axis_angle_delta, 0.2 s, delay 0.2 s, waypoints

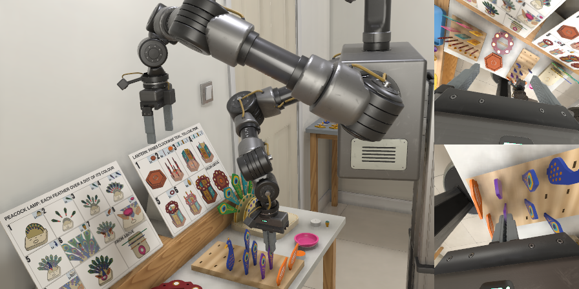R 334 -48 839, -2 -10 -99, 97 -25 0, 4. L 584 113 1245, 0 0 -100, 0 -100 0, 110. Base. Camera 100 1225 1571, 27 -92 -29, -96 -27 -6

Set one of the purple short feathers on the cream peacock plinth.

right position: 0.0 -0.2 2.4; rotation: 0.63 0.21 -0.75 0.7; gripper: 0.0
left position: 0.0 0.0 0.0
base: 0.1 0.0 0.0
